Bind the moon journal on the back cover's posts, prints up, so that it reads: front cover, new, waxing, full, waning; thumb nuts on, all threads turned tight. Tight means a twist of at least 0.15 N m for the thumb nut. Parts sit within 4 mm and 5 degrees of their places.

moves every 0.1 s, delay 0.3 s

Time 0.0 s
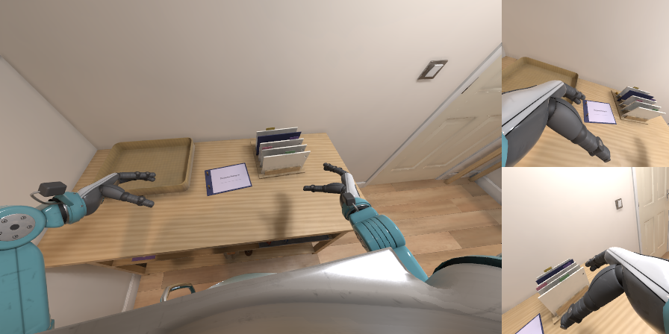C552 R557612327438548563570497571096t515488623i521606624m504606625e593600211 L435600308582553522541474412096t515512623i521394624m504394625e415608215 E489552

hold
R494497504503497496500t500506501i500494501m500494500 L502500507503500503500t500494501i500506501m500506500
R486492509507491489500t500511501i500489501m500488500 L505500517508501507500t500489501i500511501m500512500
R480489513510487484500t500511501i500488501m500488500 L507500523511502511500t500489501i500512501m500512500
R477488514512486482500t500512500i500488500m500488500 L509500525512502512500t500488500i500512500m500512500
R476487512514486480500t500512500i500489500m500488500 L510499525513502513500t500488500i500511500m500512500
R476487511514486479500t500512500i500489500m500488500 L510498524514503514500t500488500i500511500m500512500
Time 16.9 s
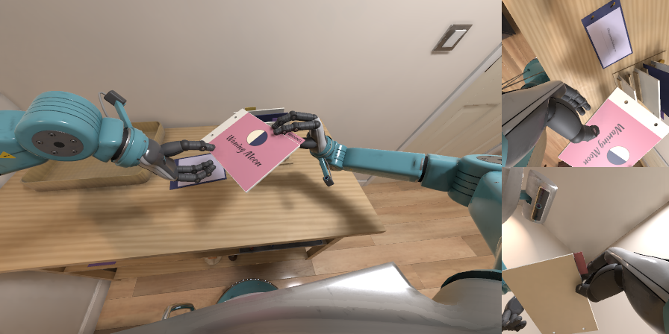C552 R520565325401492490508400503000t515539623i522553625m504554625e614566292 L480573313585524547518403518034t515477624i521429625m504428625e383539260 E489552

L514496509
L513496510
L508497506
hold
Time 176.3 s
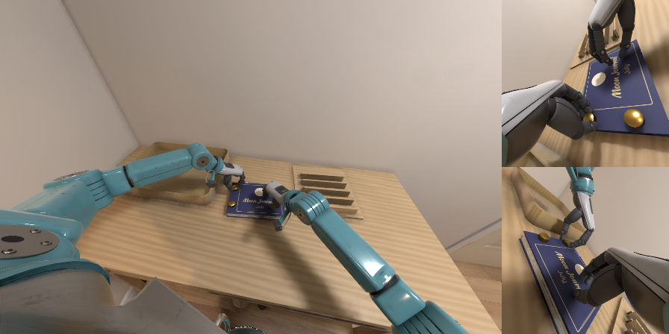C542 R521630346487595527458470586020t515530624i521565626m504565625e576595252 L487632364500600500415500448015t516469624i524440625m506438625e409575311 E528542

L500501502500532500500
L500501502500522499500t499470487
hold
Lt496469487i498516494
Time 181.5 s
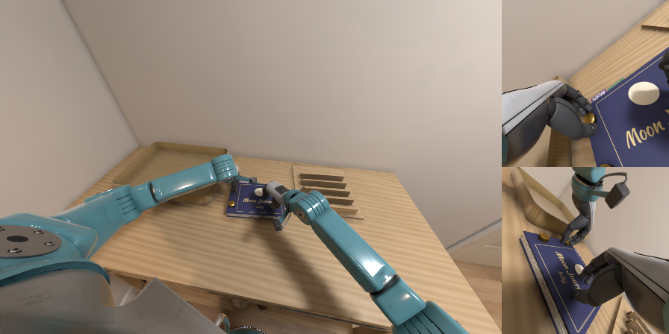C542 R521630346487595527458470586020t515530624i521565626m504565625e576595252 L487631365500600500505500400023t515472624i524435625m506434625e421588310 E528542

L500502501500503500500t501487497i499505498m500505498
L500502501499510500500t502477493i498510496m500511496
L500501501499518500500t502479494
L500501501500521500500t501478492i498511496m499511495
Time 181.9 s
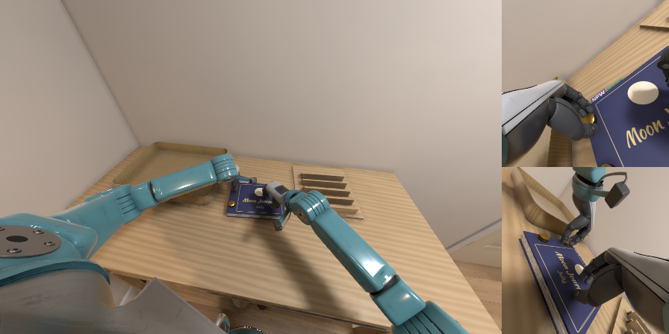C542 R521630346487595527458470586020t515530624i521565626m504565625e576595252 L487631365499600500504500400021t515473624i524439626m506436626e421588310 E528542

L500501501500522499500t500477492i498512496m499511495
L500501501500522499500t499474490i497513495m499512494
L500501501500521500500t498471488i497515494m500513494
L500501501499514500500t497470487i497516493m500514493
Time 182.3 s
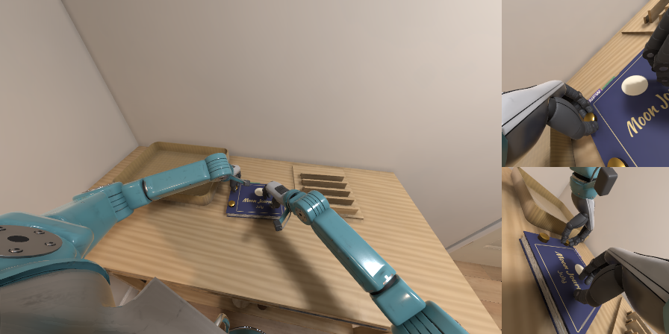C542 R521630346487595527458470586020t515530624i521565626m504565625e576595252 L487631365499600500482500402016t518470624i524439625m506438625e416585309 E528542

L500501501499506500500t495471488
hold
hold
L500501501500515500500t493472488
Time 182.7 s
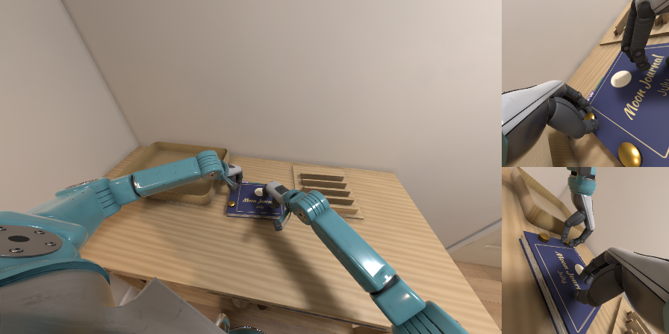C542 R521630346487595527458470586020t515530624i521565626m504565625e576595252 L487631364500600500456500410014t521468624i523439625m505439624e411581309 E528542

L500501501500528500500
L500501501500522500500
Lt491472487i498516494
hold
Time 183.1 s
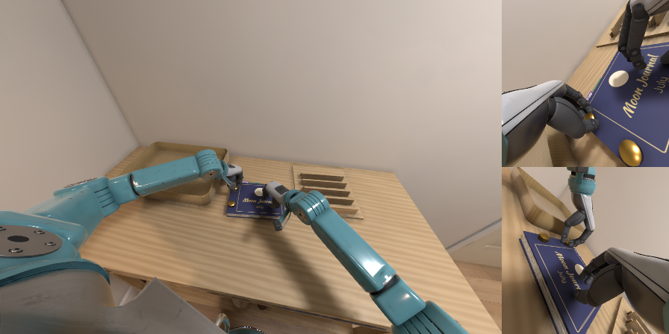C542 R521630346487595527458470586020t515530624i521565626m504565625e576595252 L487631364499600500448500415014t521468624i524440625m504439624e410579309 E528542

hold
Rt502483503 L500501501499514499500t490473488i496514495
L500501502499525499500
L500501502500519500500t489473488
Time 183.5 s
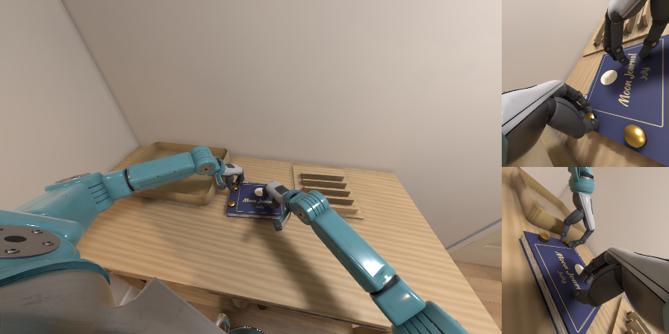C542 R521630346487595527458470586020t515530624i521565626m504565625e576595252 L487631364499600500433500426013t521468624i524440625m504439624e409577310 E528542

hold
Lt488473487i498514494
hold
Rt501482502 L499501503500503500500t487473487
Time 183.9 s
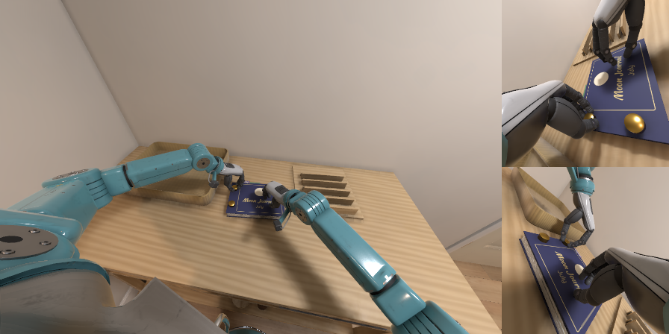C542 R521630346487595527458470585020t515530624i521565626m504565625e576595252 L487631364500600500418500443013t521467623i523440625m504439624e408575311 E528542

L499501502499514500500
L499501502499523500500t486473487i498513495
L499501503500518500500
Li498511496m501516493
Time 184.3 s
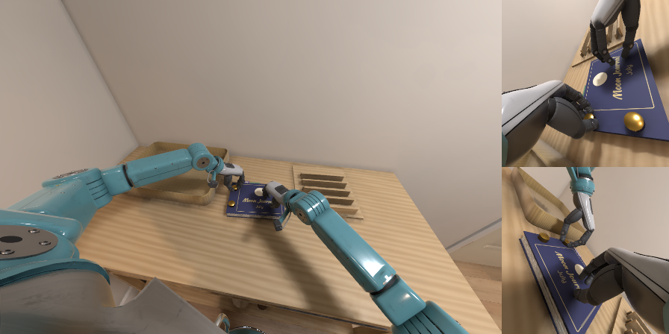C542 R521630346487595527458470585020t515530624i521565626m504565625e576595252 L487631364500600500417500445013t521467623i524441624m504439624e408574311 E528542

Lt489476488i499502499m501520490
Lt491477489i500496502m501521490
Rt500479502 L498500504
L498495504i500498501m498520491
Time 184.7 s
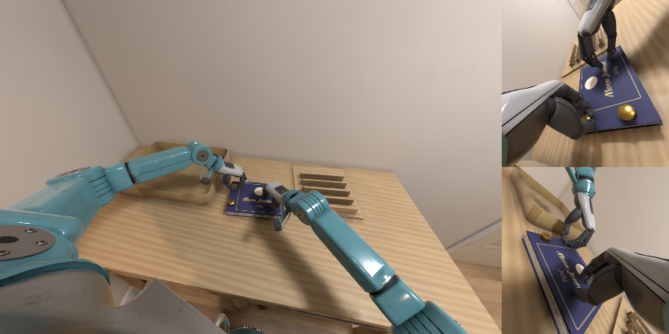C542 R521630346486595527458469585018t515532624i521565626m504565625e576595252 L487631364500600500407500464007t515465622i523450621m505435625e410574312 E528542

Rt499477503 L497490505500500501500t497478491i499508497m496518494
Rt499474504 L497486506t511482493i499509497
Rt499473504 L499487505i499508497m497512495
Rt499472503 L500491504t511486494i499505499m497514493
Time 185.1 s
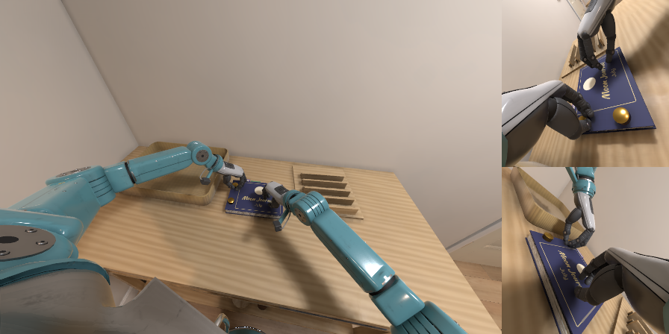C542 R521631346486595528458469585015t516535622i521565626m504565625e576595252 L488631363501600499406500465000t507456619i522448622m509442623e410574312 E528542

Rt499471503 Lt509486493m497516492
Lt505512507i502490506m499503501
Rt498470503 L500501500t505510507i502493505m500504501
Rt498469503 Lt505508506m501505500
